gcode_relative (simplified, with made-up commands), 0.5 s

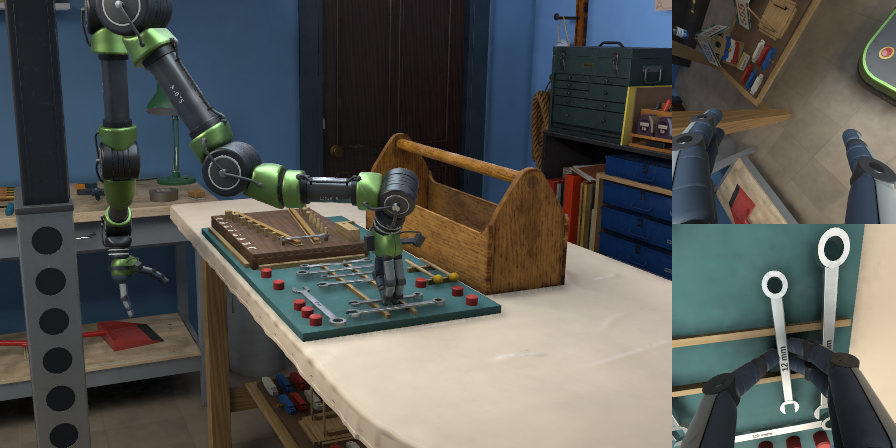R 531 -471 987, 0 -11 -99, 0 -99 11, 6, tips 0 -13 145, 12 10 147, -12 11 146. L 161 451 745, 54 2 -84, -74 -47 -49, 126, tips 0 75 145, 12 -74 147, -12 -74 147. Base. Camera -150 -1919 1528, 35 91 -23, 93 -36 0

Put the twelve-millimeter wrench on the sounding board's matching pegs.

T1 G91 G1 X-1.4 Y69.1 Z30.2 A-1.4 B-0.6 C0.0 S0.0
